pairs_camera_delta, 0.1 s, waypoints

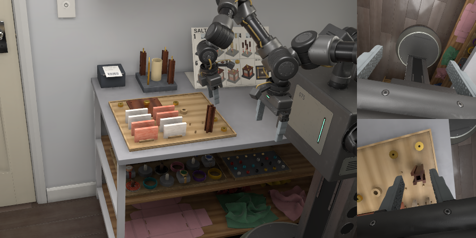R 142 -85 1726, 17 79 59, 34 51 -79, 44. L 273 24 1300, -8 85 52, -33 -52 79, 110. Base. Camera 982, 8 -85 -52

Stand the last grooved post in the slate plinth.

R: position x=-3 y=+30 z=+18 rotation rx=-0.1 ry=+0.1 rz=+0.0 | L: position x=+0 y=+0 z=+0 | base forward=-1 left=+0 turn_left=+0.0
